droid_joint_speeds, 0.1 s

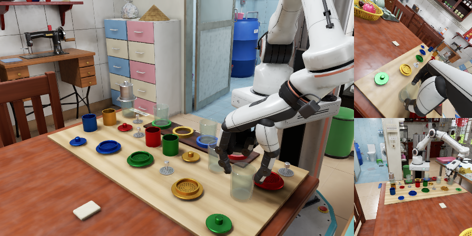R joints -53 40 80 -63 92 97, 528 409 831, 0 0 -100, 54 -84 0, 30, tips 22 31 176, 22 103 178, 9 61 98, -14 57 87, -30 56 79. Torso joints 434. Camera 902 832 1189, -41 -83 -38, -90 44 -1

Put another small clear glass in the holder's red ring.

[0.01, -0.07, -0.03, -0.03, 0.10, -0.10, 0.89, 0.000, 0.000, 0.000, 0.000, 0.000, 0.000, 0.000, 0.003, -0.024, 0.002, 0.005, -0.014, -0.007, 0.009, -0.017, 0.000]
